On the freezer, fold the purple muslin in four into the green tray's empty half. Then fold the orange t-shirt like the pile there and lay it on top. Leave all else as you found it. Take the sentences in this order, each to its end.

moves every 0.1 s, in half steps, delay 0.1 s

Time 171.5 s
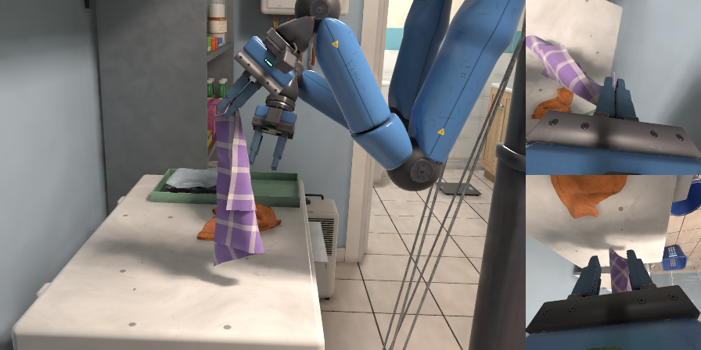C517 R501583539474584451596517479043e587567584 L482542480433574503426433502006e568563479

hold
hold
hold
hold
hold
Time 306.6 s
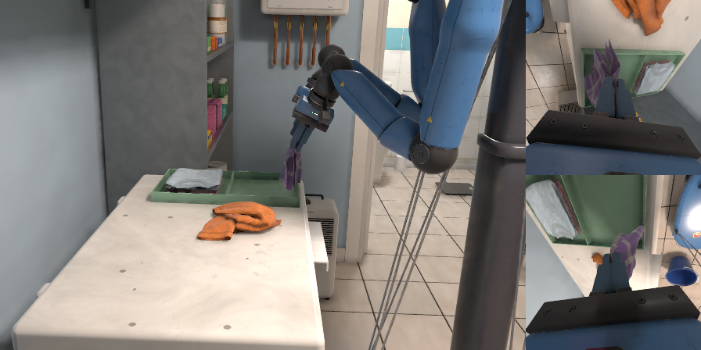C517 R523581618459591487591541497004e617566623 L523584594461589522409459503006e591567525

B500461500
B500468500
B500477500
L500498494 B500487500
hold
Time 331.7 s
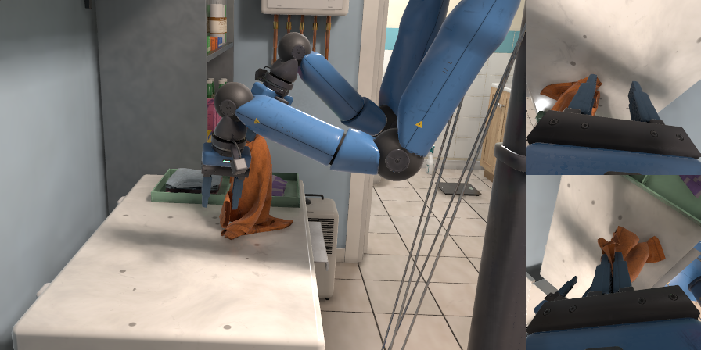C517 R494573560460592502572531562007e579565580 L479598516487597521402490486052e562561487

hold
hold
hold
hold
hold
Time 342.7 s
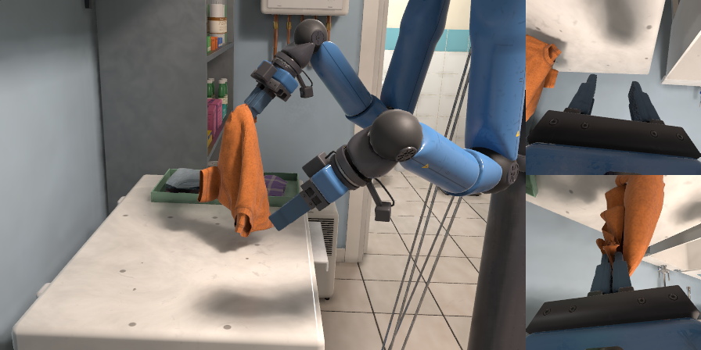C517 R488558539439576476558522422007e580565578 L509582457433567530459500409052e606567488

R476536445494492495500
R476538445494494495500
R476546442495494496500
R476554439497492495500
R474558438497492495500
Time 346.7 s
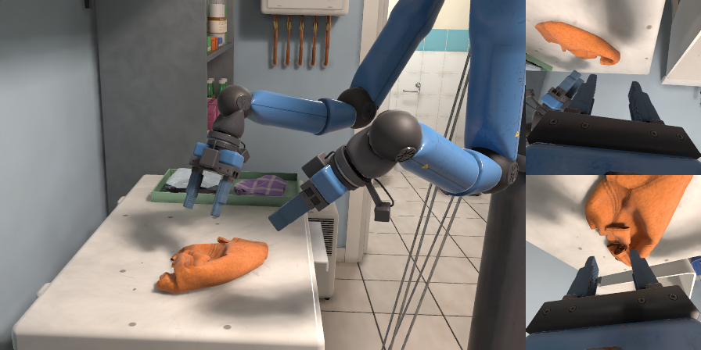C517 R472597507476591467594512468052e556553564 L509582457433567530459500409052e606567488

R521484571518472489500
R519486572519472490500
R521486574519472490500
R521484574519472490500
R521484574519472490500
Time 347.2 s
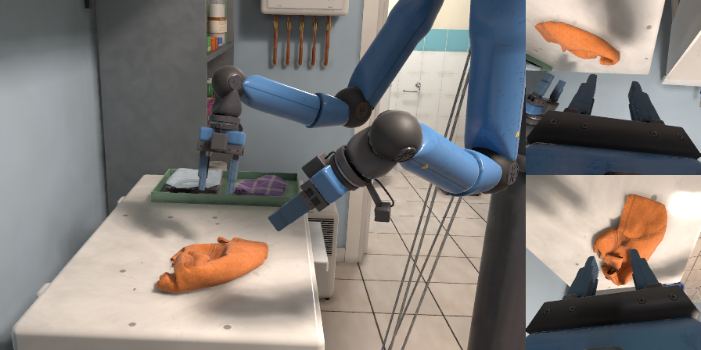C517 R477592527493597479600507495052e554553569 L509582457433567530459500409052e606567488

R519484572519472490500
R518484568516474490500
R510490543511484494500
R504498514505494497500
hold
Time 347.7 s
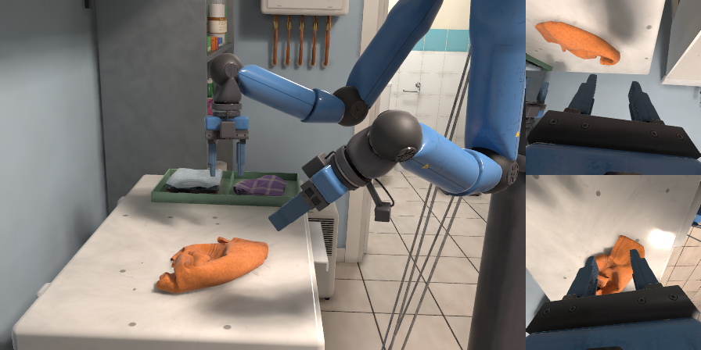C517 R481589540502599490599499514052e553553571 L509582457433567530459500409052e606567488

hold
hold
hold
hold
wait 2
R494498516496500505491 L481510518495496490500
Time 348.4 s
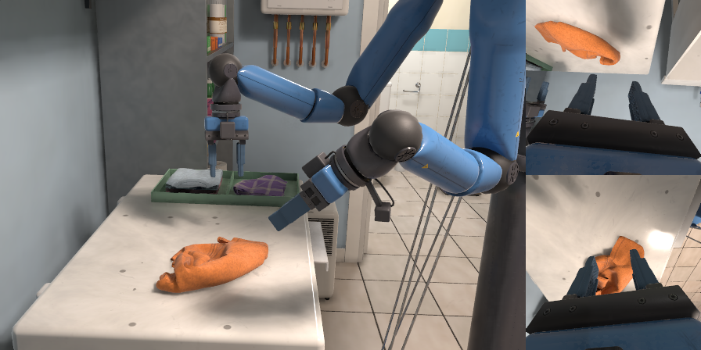C517 R481589540502599490599499514052e552553571 L509582457433567530459500409052e606567488

R491496532491502508500 L463520539491492479500
R491496540491502508500 L457522550490492475500
R491496540491502508500 L455520548490492475500
R493496539491504508500 L458520545490490475500
R493498536491504508500 L462522547493490475500
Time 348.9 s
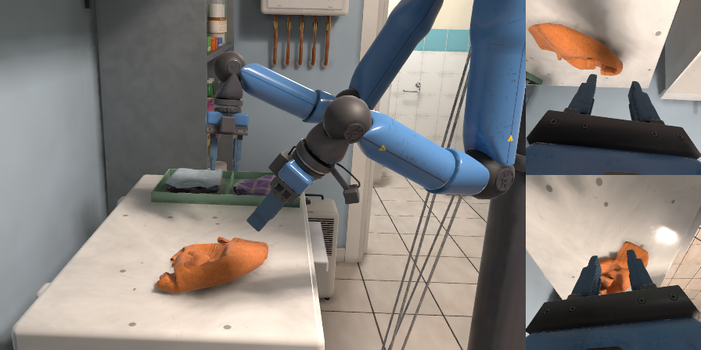C517 R479588550494598481599508511043e556556578 L498588469447583518467499406052e599568481

R494496529493502508500 L483526556496490478500
R496498523496502505500 L506528566496490480500
R497498519496502505500 L516530570496488480500
R497496519496502505500 L518530571497488482500
R496496520495502503500 L516530573499488480500
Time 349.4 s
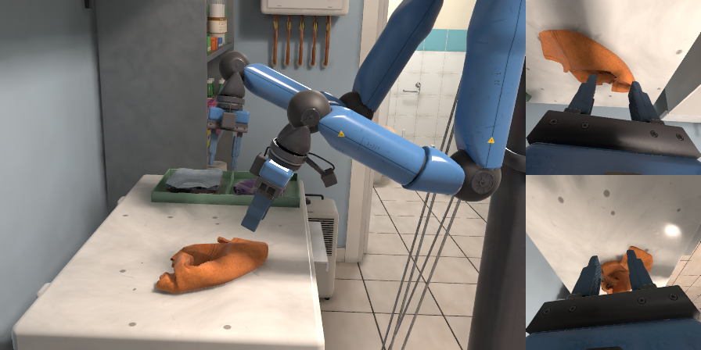C517 R477587557489597477599514508043e558557581 L498596487463593509477501403052e595568480

R496498520495500503500 L516530573499490480500
R494500519496502505500 L515530571499490480500
R496500517496502505500 L515530571497488479500
R497498519495502503500 L515530571496488480500
R496496520495502503500 L516530573497488482500
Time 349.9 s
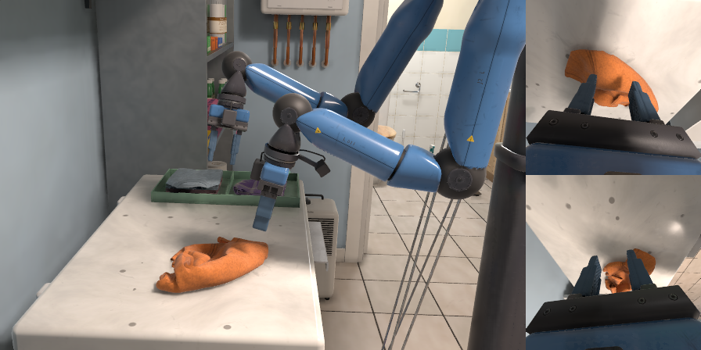C517 R476587562485595472598517506043e560558584 L502604506481598503488500401052e587567482

R497496519496502505500 L516528573499488480500
R497498519496502505500 L516526567497490482500
L509516542499494489500
hold
hold
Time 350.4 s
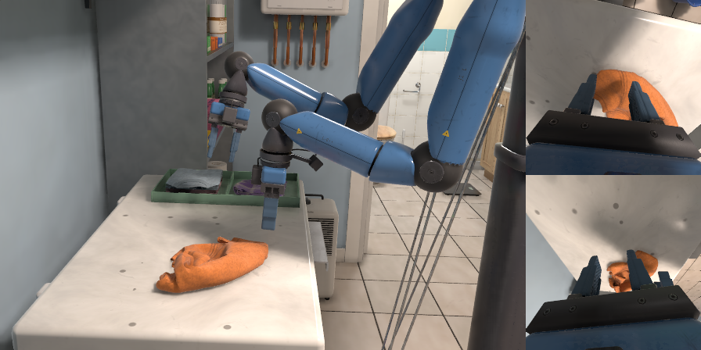C517 R475587566482594470598520505043e561559586 L505610520493600500496499400052e580566487

R501498498
hold
hold
L494516498501500496500
L488532492501500493500
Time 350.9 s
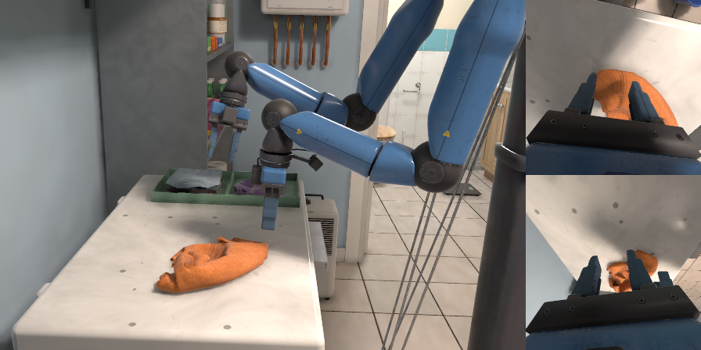C517 R475587565482594470598520505043e561559586 L505611519494600500496500400052e580566487

L485538490499500492500
L487536491499500492500
L492528493
L500522497
L502520501500500500500
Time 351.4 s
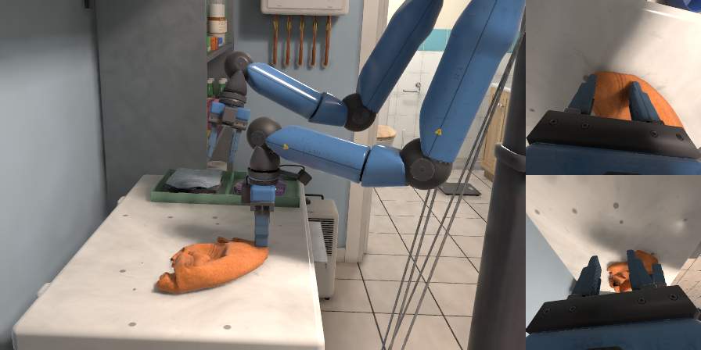C517 R475587565482594470598520505043e561559586 L502620517500600500496500400052e576565488

L502520501
L500520500
L500518500
L500510500
hold
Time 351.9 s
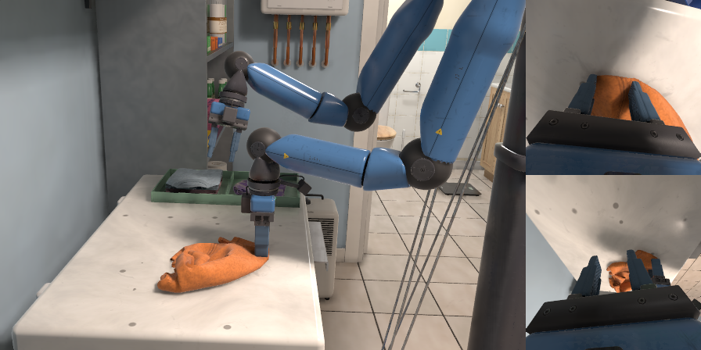C517 R475587565482594470598520505043e561559586 L502625518500600500496500400052e576565488

hold
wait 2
L500502500
L500504500
hold
L500502500
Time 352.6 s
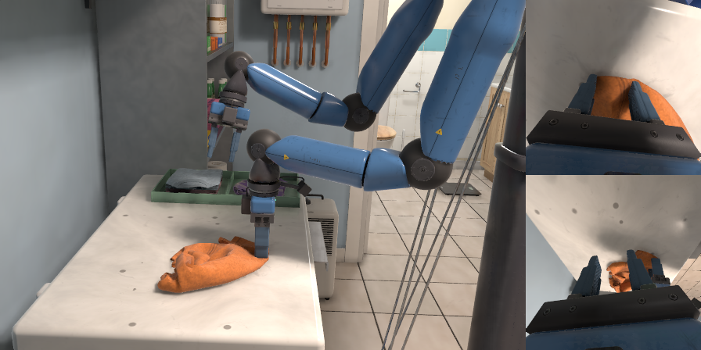C517 R475587565482594470598520505043e561559586 L502625518500600500496500400052e576565488

hold
L500504500
hold
hold
L503504500
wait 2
L500504500500500500490
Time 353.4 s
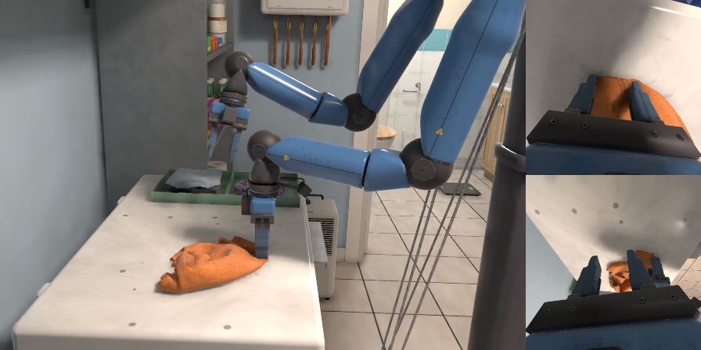C517 R475587565482594470598520505043e561559586 L502626518499600500496500400052e576565488

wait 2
L503504500501500498500
L503506500
hold
L501506498501500498492
hold
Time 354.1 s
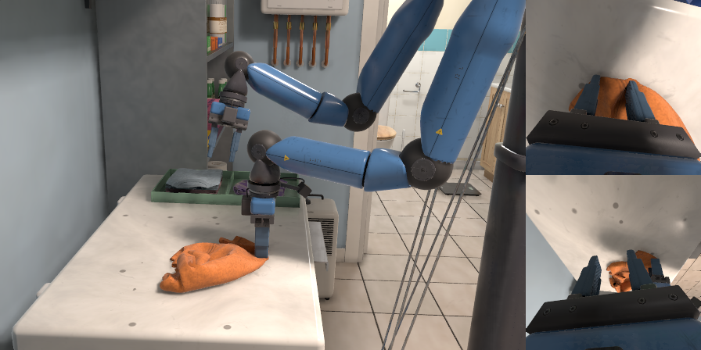C517 R475587565482594470598520505043e561559586 L502626518499600500496500400036e576565488

L502506501501500498497
hold
L502506501500500500494
hold
L502504501501500498497
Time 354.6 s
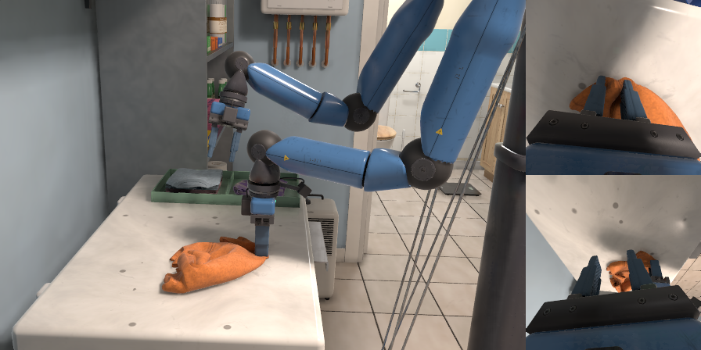C517 R475587565482594470598520505043e561559586 L502626518499600500496500400026e576565488

L503506500
L501506498501500498493
hold
hold
hold
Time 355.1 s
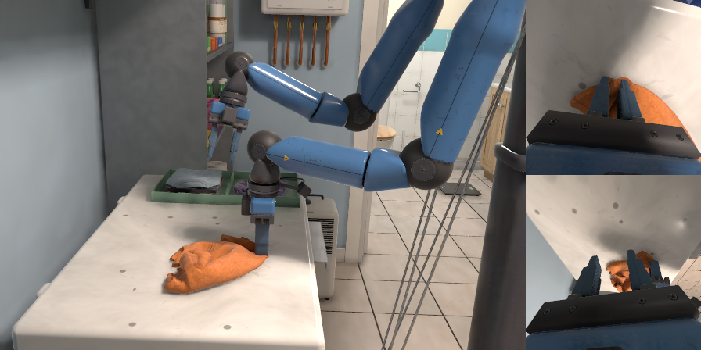C517 R475587565482594470598520505043e561559586 L502626518499600500497500400017e576565488

L502506501501500498491
hold
hold
hold
L503506500498502499495
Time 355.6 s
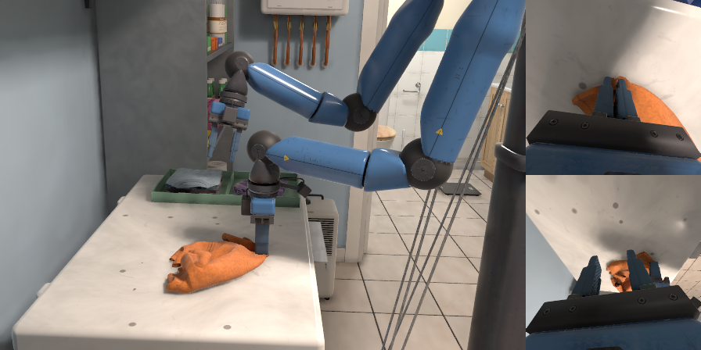C517 R475587565482594470598520505043e561559586 L502626518500600500497500400009e576565488

L503506500498502499495
hold
hold
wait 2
L500492497501496498500
L497478495501492498500
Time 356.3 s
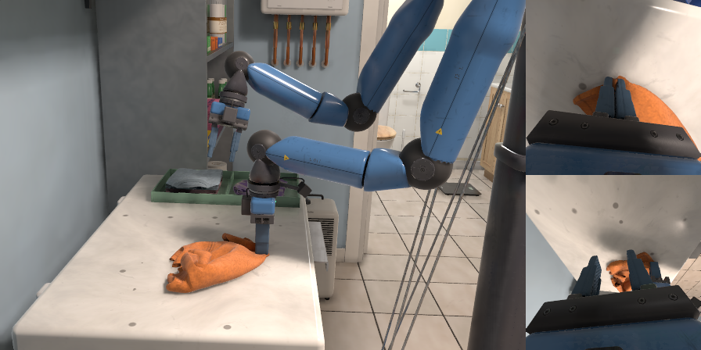C517 R475587565482594470598520505043e561559586 L502625517500600500497500400006e576565488

L492468493501492498500
L492464493500492500500
L495464493500492500500
R501498498497500500514 L495464493502490501500
R501496496493500499500 L489458491503486505500
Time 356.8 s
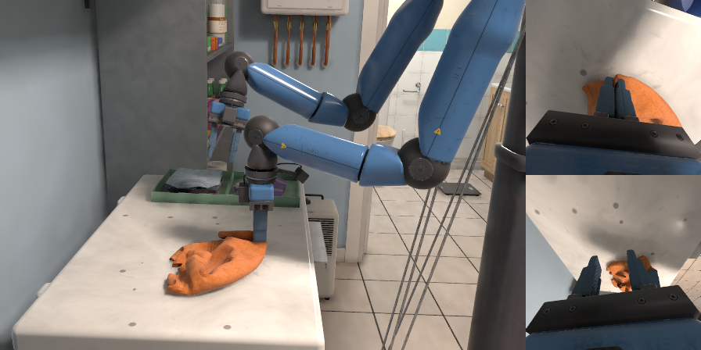C517 R475587565482593469598520504043e561559586 L500616516500600501505501400006e575565488

R501494493487500497500 L485452487502480510500
R502492491485500495500 L483450486502478513500
R502490491484500497500 L485452484504478514500
R502490491484500497500 L485452484504478514500
R504490490484500497500 L485450484502476513500
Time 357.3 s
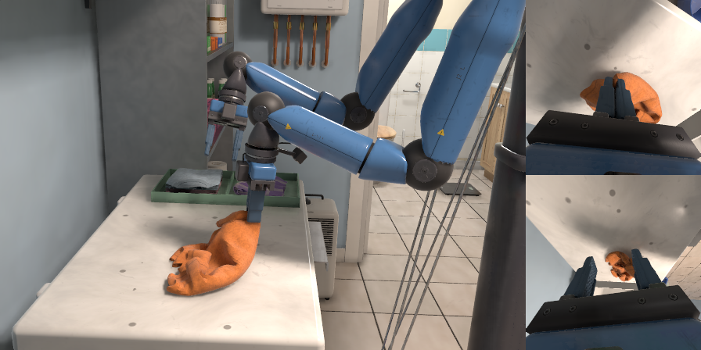C517 R476585563485589457598518502057e560558588 L496602512488599503525506403006e576565486

R504490490484498497500 L485450484502476513500
R502490491484498497500 L483450486504478514500
R502490491485500495500 L483450486504478514500
R502492491484500494509 L483450483504478514500
R502492489481500497500 L483450483505478515500
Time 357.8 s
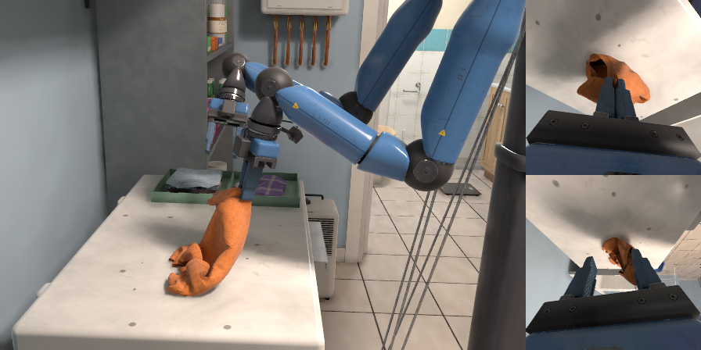C517 R476582560489582444599514500057e559558590 L491588507475597502544514411006e576565486

R502492489480500499500 L483448483510478516500
R502492489479500497500 L483448483513478519500
R502492489479500497500 L483448483513478519500
R502492489480498499500 L483448483511478518500
R502492489480498499500 L482446481511478518500
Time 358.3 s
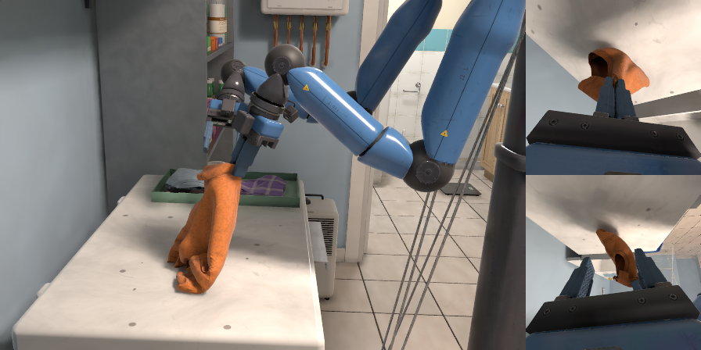C517 R477580557490571430599512498066e559558591 L487576503460591505556529423006e576565485

R502492489479500497500 L482448481513478519500
R502492489480500496500 L483448483513478519500
R502492489480500496500 L483446483511478518500
R502492489479500497500 L482446481511478518500
R504492490479500497500 L483446480513478519500
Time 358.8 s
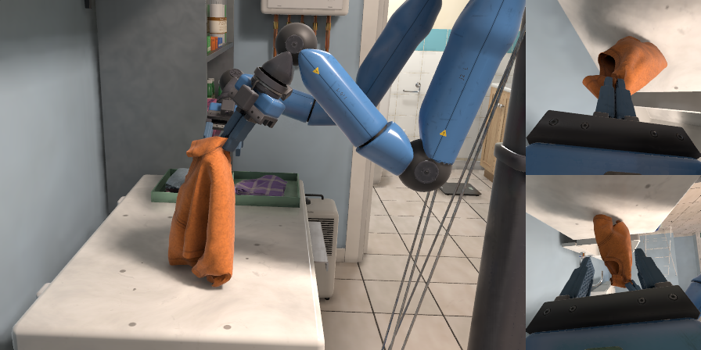C517 R477578554493554416600508497066e560558593 L481559498442582505565549442006e574565484

R502492491480498499500 L485448481513478519500
R501492490483498498500 L486454485512482516500
R501492490484500497500 L491460489512486513500
R502494489484500497500 L495462490514488512500
R502496489486500498500 L494462492515488510500
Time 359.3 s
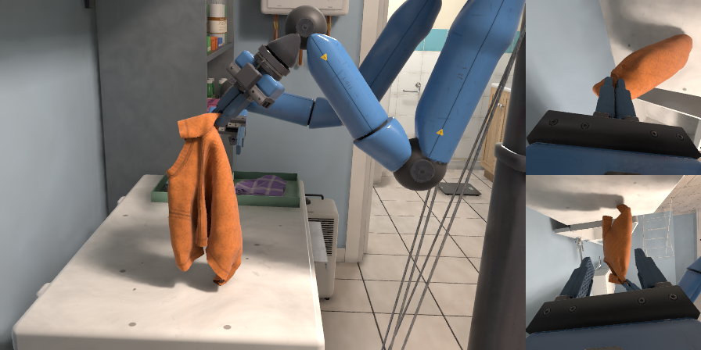C517 R477576551494540408600505496066e560558593 L478547494431572504565564459006e572564483

R502496491486500498500 L492462491515488510500
R502494491484500500500 L492462491514488512500
R502494491484500500500 L495462490514488512500
R501494490486500498500 L495462490514488512500
R501496490484500497500 L495462490514488512500
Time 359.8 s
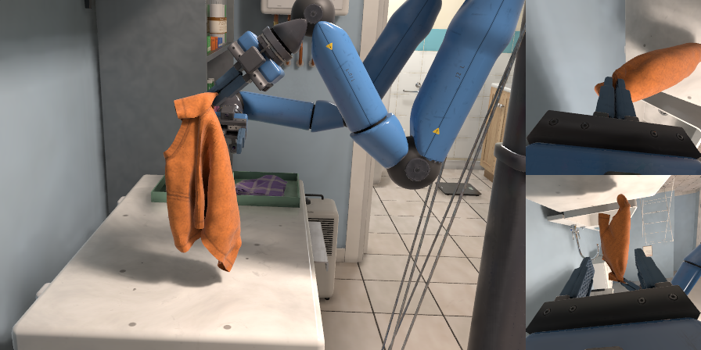C517 R478575549495526404600503496066e560558593 L476537491423564505561575476006e569563483

R504494490484498497500 L492462491514488512500
R504494490486498498500 L492462491514488512500
R501494490486500498500 L494462489515488510500
R502496491486500498500 L495462490515488510500
R502496491486500498500 L494464492514488512500
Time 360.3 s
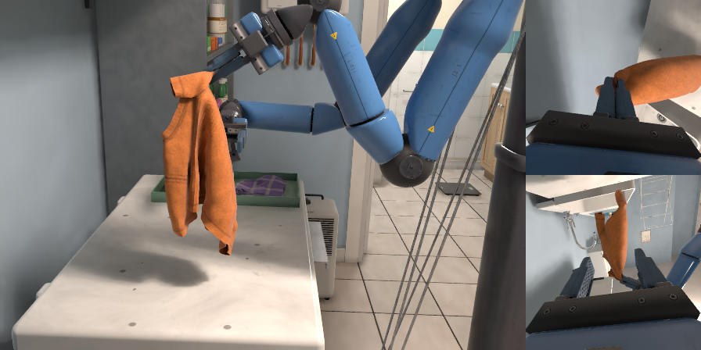C517 R478574546496512401600501496066e559558593 L474527489417555504555583494006e565562482

L497478495
hold
R500498500
hold
hold
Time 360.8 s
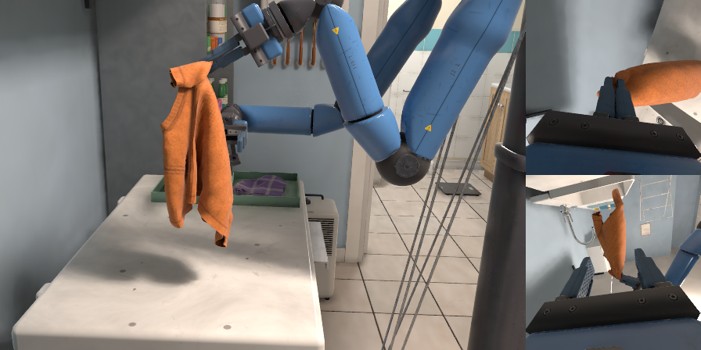C517 R478573545496509400600500496066e559558593 L474524488415553503553585498006e564562482

hold
hold
hold
hold
hold
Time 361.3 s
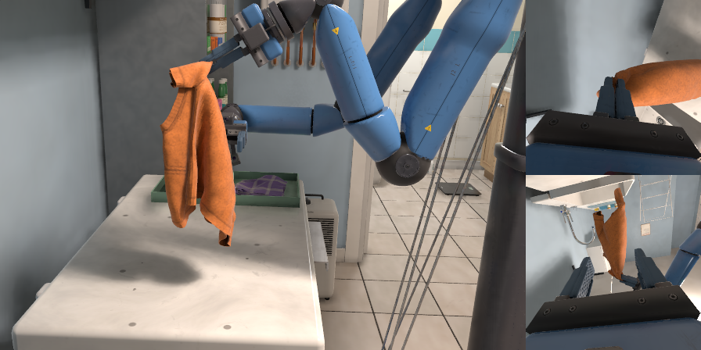C517 R478573545496509400600500496066e559558593 L474524488415553503553585498006e564562482

hold
hold
hold
L500498500502500501500
hold
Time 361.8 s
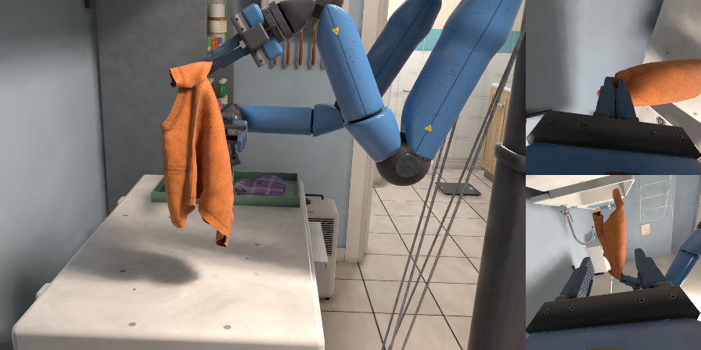C517 R478573545496509400600500496066e559558593 L474524488415552504552585498006e564562482

hold
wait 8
L501500498487508499500
L501500498475514502500
L502498501470518501500
L502498501470518501500
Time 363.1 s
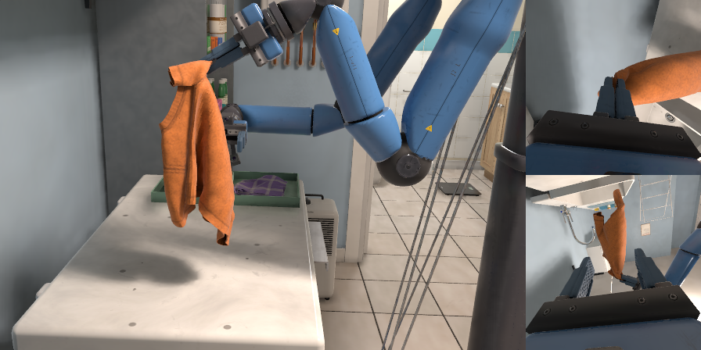C517 R478573545496509400600500496066e559558593 L474524488415553504551584481006e564562482

L500498500470518501500
L500498500470518501500
L500498500470518501500
L500498500470520501500
L500498500470520501500
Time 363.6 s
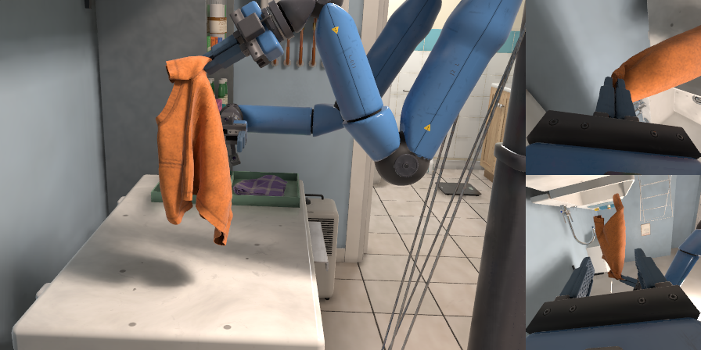C517 R478573545496509400600500496066e559558593 L474524488415553504544574449006e563562482

L501498498470518501500
L502498501470518501500
L502498501469518502500
L500498500469518502500
L500500500470520501500
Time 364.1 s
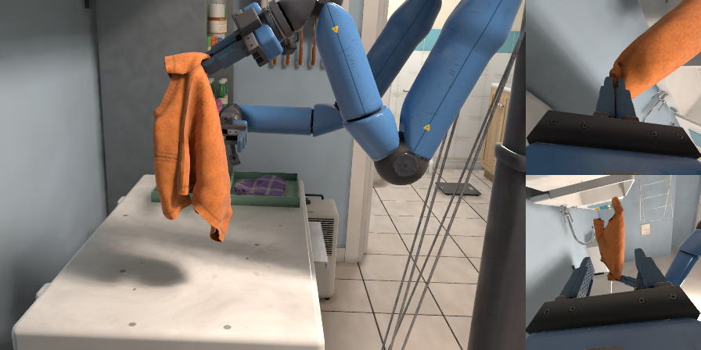C517 R478573545496509400600500496066e559558593 L474523488415553503532556424006e563562483

L500500500470520501500
L501498498470518501500
L501498498470518501500
L500498500470518501500
L502498501470518501500
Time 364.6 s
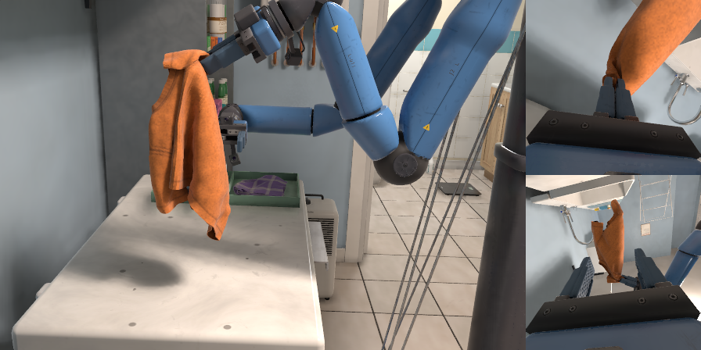C517 R478573545496509400600500496066e559558593 L474523488415553503516532407006e563561482

L502498501470518501500
L500498500470518501500
L500498500470518501500
L500500500472518502500
L500500500472518502500
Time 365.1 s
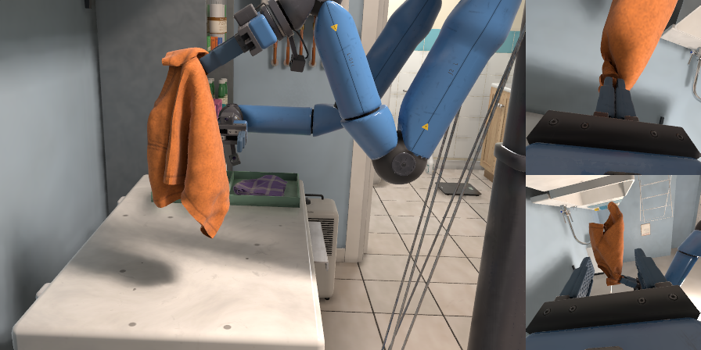C517 R478573545496509400600500496066e559558593 L474523488415553503499504400006e563561483

L501500498473518500500
L503498500473518500500
L502498501473516500500
L500498500472516502500
L500500500472516502500
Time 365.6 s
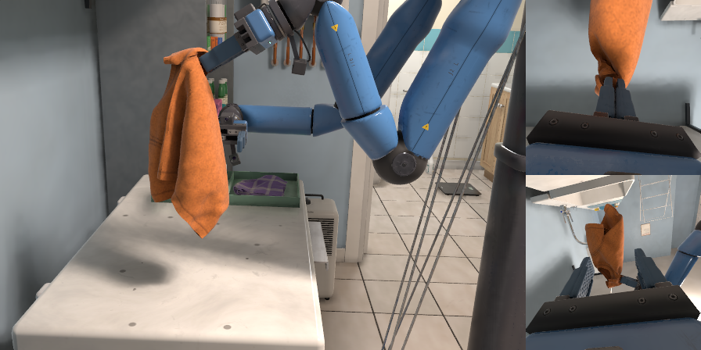C517 R478573545496509400600500496066e559558593 L474523488415553503483478404006e563561483

L500500500473518500500
L500500500473518500500
L501498498473516500500
L503498500473516500500
L500498500473518500500
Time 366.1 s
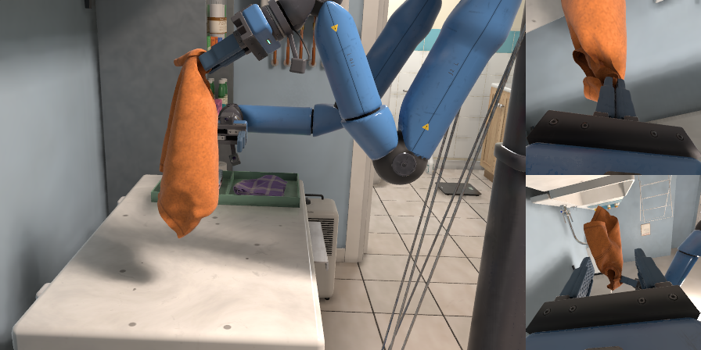C517 R478573545496509400600500496066e559558593 L474523488416553503470457415006e563561483

L500500500472518502500
L500500500472516502500
L502500501473516500500
L500498500473516500500
L500498500473518500500
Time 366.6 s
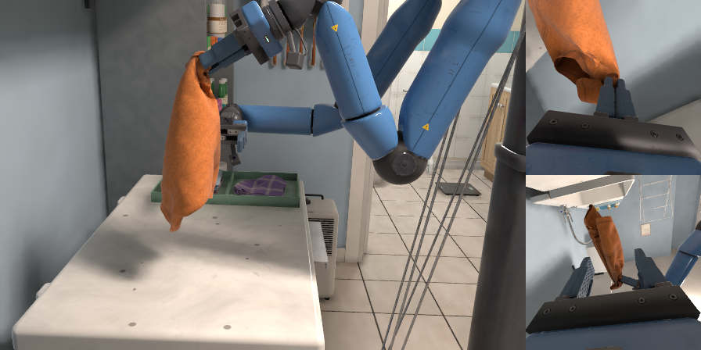C517 R478573545496509400600500496066e559558593 L474523488415553503457435437006e563561483

L500500500473518500500
L501500498473516500500
L503500500472516502500
L502498501472518502500
L500498500473518500500
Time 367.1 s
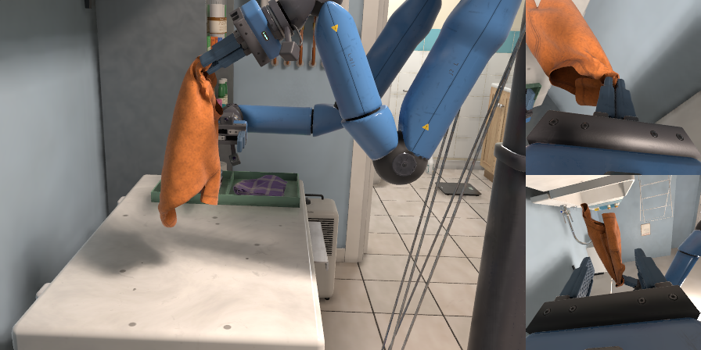C517 R478573545496509400600500496066e559558593 L474523488415553503450422462006e563561483

L500500500473516500500
L500500500475516502500
L500500500484510500500
hold
hold
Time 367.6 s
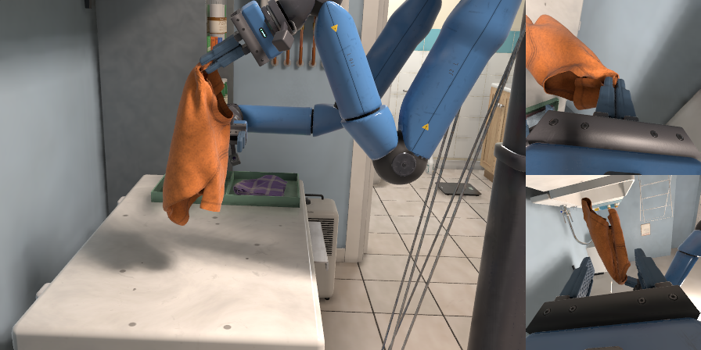C517 R478573545496509400600500496066e559558593 L474523488416554503447417484006e563561483

hold
hold
hold
hold
hold
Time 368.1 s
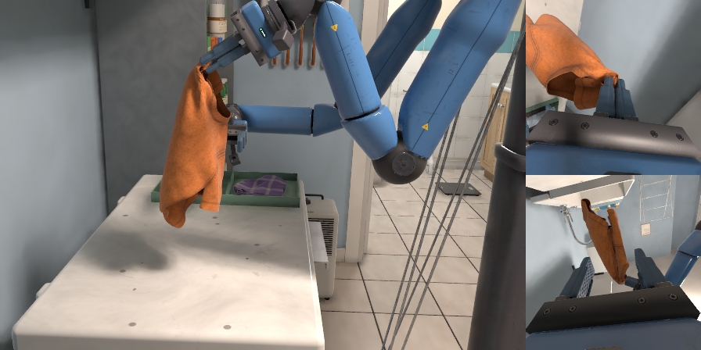C517 R478573545496509400600500496066e559558593 L474523488416554503447417484006e563561483

hold
hold
hold
hold
hold
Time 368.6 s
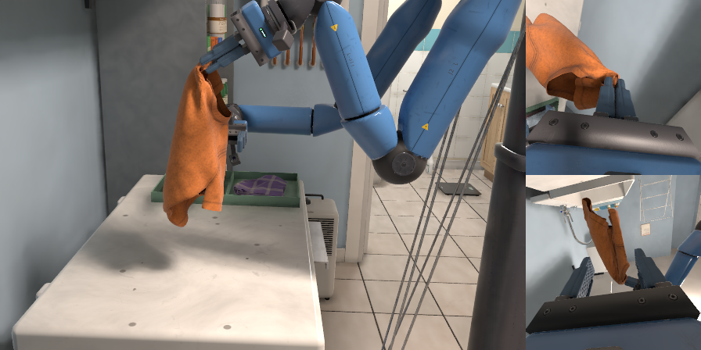C517 R478573545496509400600500496066e559558593 L474523488416554503447417484006e563561483

hold
hold
hold
hold
hold
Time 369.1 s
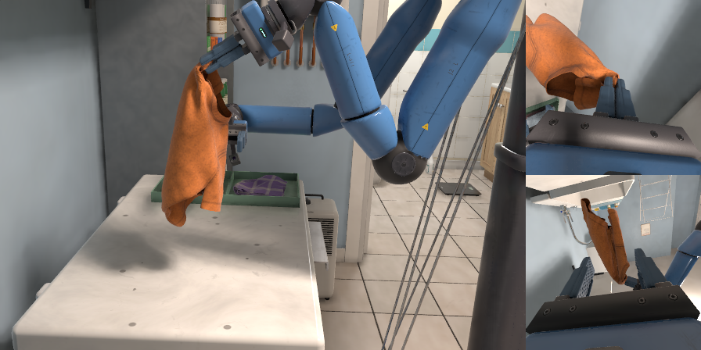C517 R478573545496509400600500496066e559558593 L474523488416554503447417484006e563561483

hold
hold
hold
hold
hold
R506494478497506500500
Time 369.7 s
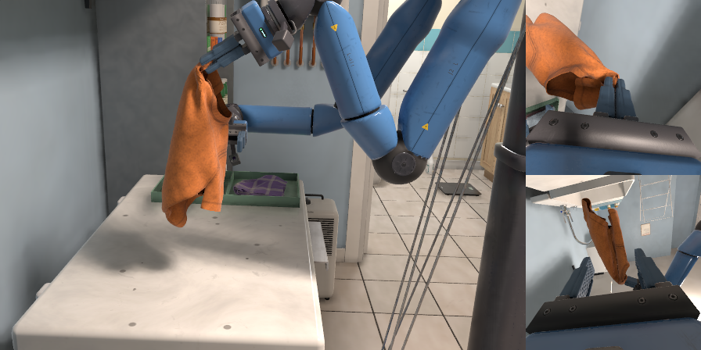C517 R478573545496509400600500496066e559558593 L474523488416554503447417484006e563561483

R511490460497510500500
R512488452497512500500 L503498500
R512486452497514500500
R511488454497514500500
R511488454499514502500
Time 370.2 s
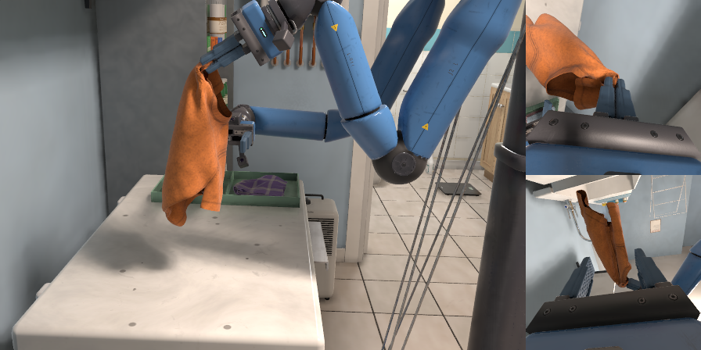C517 R481570533485506401599500485066e570563588 L474523488416554503447417484006e563561483

R512488455499514502500
R512488455497514500500
R511486454497514500500
R511486454497514500500
R512488455497512500500
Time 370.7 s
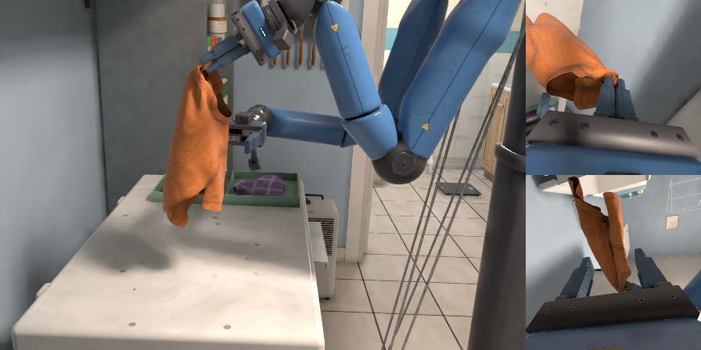C517 R484567521473505404596500473066e578565586 L474523488416554503447417484006e563561483

R511488460497512500500
R505492476497508500500
R504498493
hold
hold
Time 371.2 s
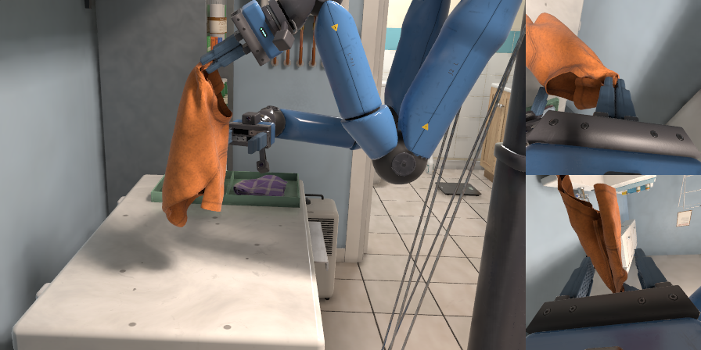C517 R485565514466503406594500466066e584566585 L474523488416554503447417484006e563561483

hold
hold
hold
hold
R498500496500500500489
R493498483
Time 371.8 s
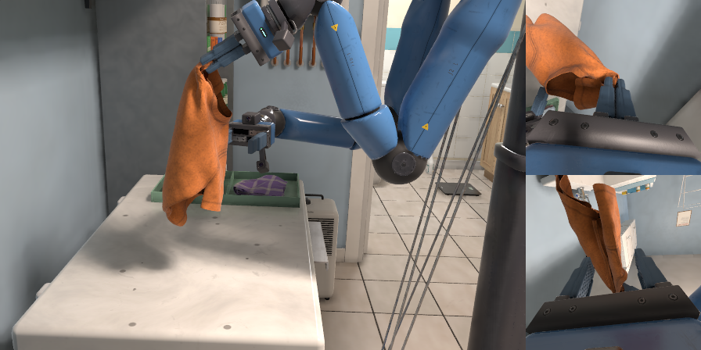C517 R485565514466503406594500466066e584566584 L474523488416554503447417484006e563561483

R489498470
R489498461
R487498460502500501500
R486496461
R487498463
